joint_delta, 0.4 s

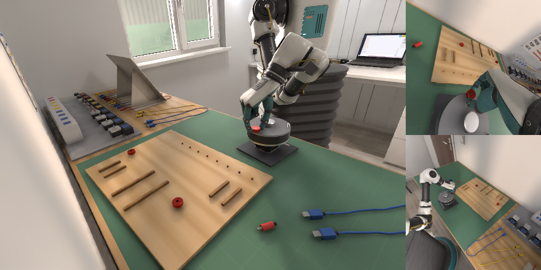R joints 24 -6 108 -46 -112 52, 438 -300 104, 0 0 -100, 25 -97 0, 10, tips 14 29 124, 15 64 125, 7 45 63, -10 43 56, -22 41 51. Torso joints 353. Base. Camera 975 -434 387, -88 -3 -48, 1 100 -9

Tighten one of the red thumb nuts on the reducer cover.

R493500514512511471499t500499500i500501500m500500500r500499500l500500500 B500500500
